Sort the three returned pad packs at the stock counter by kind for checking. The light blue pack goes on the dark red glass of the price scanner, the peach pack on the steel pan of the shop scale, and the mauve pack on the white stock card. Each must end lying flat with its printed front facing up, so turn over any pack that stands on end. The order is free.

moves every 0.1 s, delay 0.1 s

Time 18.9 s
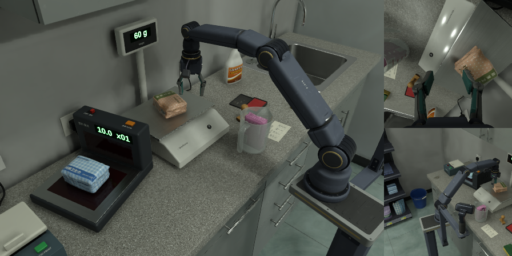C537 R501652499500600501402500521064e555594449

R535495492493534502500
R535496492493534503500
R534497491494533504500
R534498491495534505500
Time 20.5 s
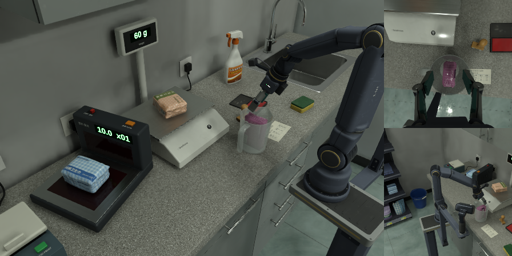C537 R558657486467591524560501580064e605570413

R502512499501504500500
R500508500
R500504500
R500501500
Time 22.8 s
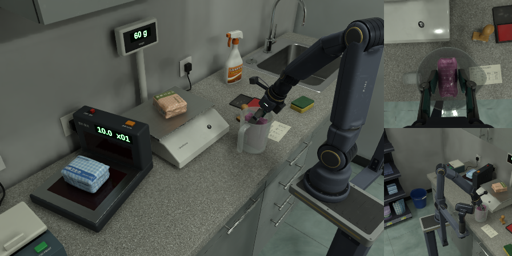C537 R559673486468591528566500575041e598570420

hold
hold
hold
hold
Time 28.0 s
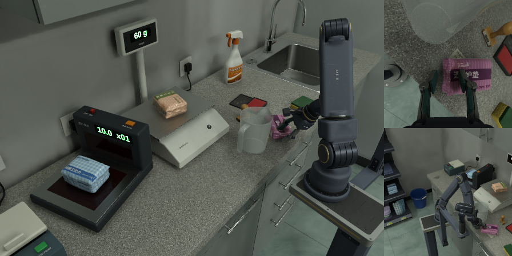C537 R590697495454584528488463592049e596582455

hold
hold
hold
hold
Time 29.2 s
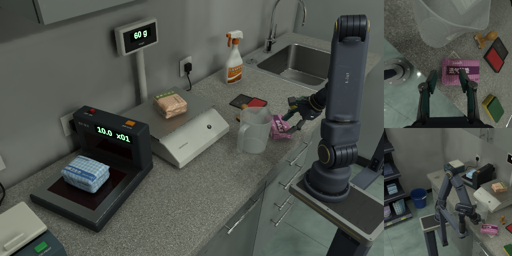C537 R592682491454584528488463592049e598574439

R505474497
R503483499
R501491500
hold
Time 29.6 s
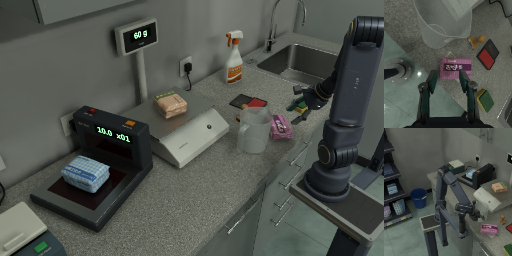C537 R594672490454584528488463592049e601571426

hold
R500500500
hold
hold
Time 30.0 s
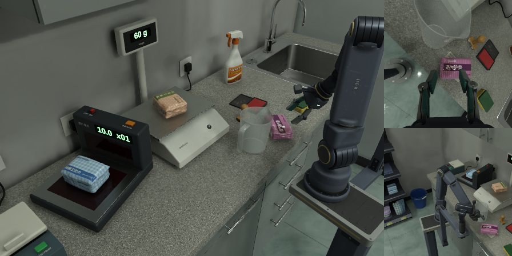C537 R594671490454584527488463592049e601571425

hold
hold
hold
hold
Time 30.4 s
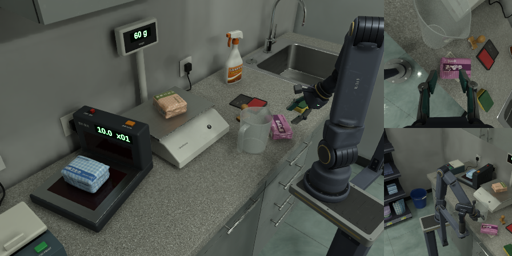C537 R594671490454584527488463592049e601571425

done
